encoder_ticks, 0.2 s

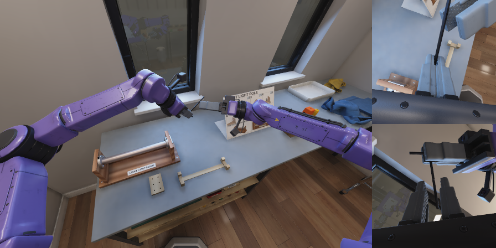R joints 106 57 69 103 25 -36 -51, 562 -68 434, 27 96 -6, -71 24 66, 22. L joints 96 35 100 100 72 74 -15, 550 -8 401, 32 -55 -77, -87 -49 -1, 3. Torso joints 841. Base. Head 0 45. Camera 132 0 759, 71 0 -71, 0 -100 0
3251,2700,2837,3218,2329,1634,1464,22,3138,2450,3187,3185,2864,2895,1876,3,841,0,0,2048,2048,2560

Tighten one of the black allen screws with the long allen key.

3264,2756,2816,3226,2319,1578,1490,22,3139,2452,3188,3186,2865,2897,1875,0,841,0,0,2048,2048,2560
